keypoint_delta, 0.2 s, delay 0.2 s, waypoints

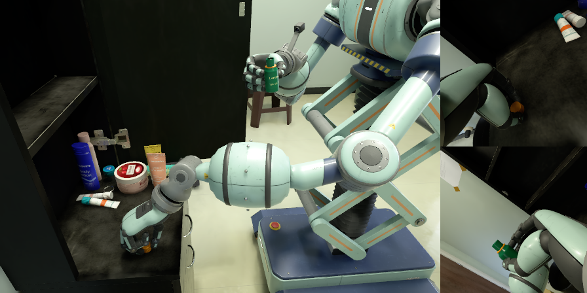R 101 181 579, 7 0 -100, -100 -1 -7, 19, tips 17 30 124, 21 64 124, 4 62 125, -12 59 121. L -170 525 439, 0 100 -1, 97 0 24, 13, tips 15 -30 124, 24 -60 126, 6 -57 125, -10 -40 62. Camera 540, 0 52 86, 100 0 0

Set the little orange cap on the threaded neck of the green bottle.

R500500501485501498515501500t501529489i500486495m501489495r501496498 L502496500487500497512500503t502486496i499508498m500506497r500500497
